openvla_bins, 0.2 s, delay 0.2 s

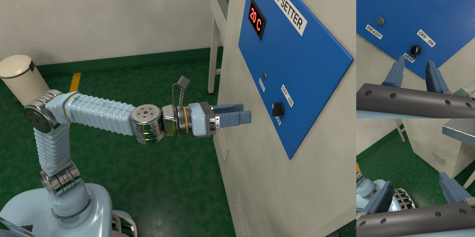R -88 422 440, 32 -28 91, 91 37 -21, 94. L 151 -13 577, 99 -12 3, 7 35 -93, 44. Camera 1448, -5 -63 -78

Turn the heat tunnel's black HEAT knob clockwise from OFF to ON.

128 128 128 128 128 128 255 136 127 129 128 128 128 119
